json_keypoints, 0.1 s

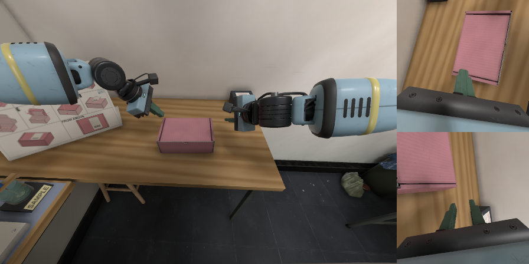R 625 -122 136, 73 32 -60, 62 5 78, 30. L 626 141 141, 30 -42 -85, -94 1 -34, 0. Base. Head -1 46. Camera 218 -1 457, 70 -1 -72, -1 -100 0
{"right": {"points": [537.6, -159.6, 208.7, 609.7, -122.8, 116.7, 641.1, -120.2, 156.1]}, "left": {"points": [590.0, 192.2, 243.2, 616.9, 141.3, 137.4, 635.8, 141.2, 144.2]}, "base": [0.0, 0.0, 0.000], "head": [-0.012, 0.799]}

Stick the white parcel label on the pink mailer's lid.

{"right": {"points": [555.1, -222.2, 182.0, 643.4, -180.6, 107.7, 665.8, -178.1, 152.9]}, "left": {"points": [590.5, 192.4, 242.6, 617.4, 141.8, 136.7, 636.3, 141.6, 143.5]}, "base": [-0.1, 0.0, 0.000], "head": [-0.013, 0.798]}
